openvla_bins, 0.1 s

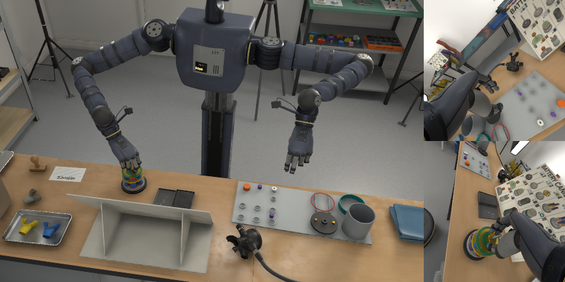R -301 95 1408, -3 74 67, 77 45 -46, 18, tips 15 29 124, 24 62 125, 6 62 126, -10 40 65, -21 39 59. L 263 78 1254, -3 75 66, 27 -63 73, 31, tips 15 -24 125, 24 -70 126, 6 -70 125, -10 -40 66, -21 -39 59. Base. Camera 1112, 3 -75 -66

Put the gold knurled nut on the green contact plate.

128 128 128 129 151 150 6 128 128 128 128 128 128 128 128 128 128 128 127 128 128 128 128 128 128 128 128 128 81 128 128 128 128 128 128 128 128 128 128 128 128 128 128 128 128 128 128
